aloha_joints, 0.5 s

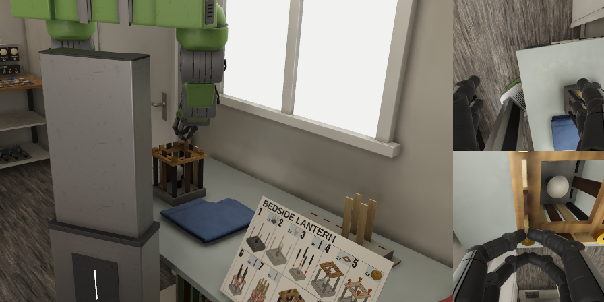R joints -23 38 15 52 151 113 19, 633 79 234, 13 21 -97, -85 53 0, 0, tips 18 -9 144, 18 6 144, -18 5 143, -18 -5 143. L joints 30 -4 83 39 105 165 -147, 470 423 341, 0 -1 -100, 75 -66 0, 126, tips 18 74 147, 18 -74 147, -18 -74 147, -18 74 147. Torso joints 839. Base. Camera -1037 -604 826, 90 26 -34, 29 -95 4
[0.527, -0.062, 1.448, 0.677, 1.832, 2.882, -2.559, 1.00, 0.018, 0.074, 0.147, 0.018, -0.074, 0.147, -0.018, -0.074, 0.147, -0.018, 0.074, 0.147, -0.404, 0.655, 0.262, 0.906, 2.644, 1.968, 0.335, 0.00, 0.018, -0.009, 0.144, 0.018, 0.006, 0.144, -0.018, 0.005, 0.143, -0.018, -0.005, 0.143, 0.839, 0.000, 0.000, 0.000]

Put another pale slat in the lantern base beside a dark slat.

[0.527, -0.063, 1.449, 0.677, 1.832, 2.882, -2.559, 1.00, 0.018, 0.074, 0.147, 0.018, -0.074, 0.147, -0.018, -0.074, 0.147, -0.018, 0.074, 0.147, -0.403, 0.653, 0.234, 0.896, 2.674, 1.910, 0.360, 0.00, 0.018, 0.011, 0.133, 0.018, -0.023, 0.125, -0.018, -0.023, 0.125, -0.018, 0.023, 0.125, 0.839, 0.000, 0.000, 0.000]
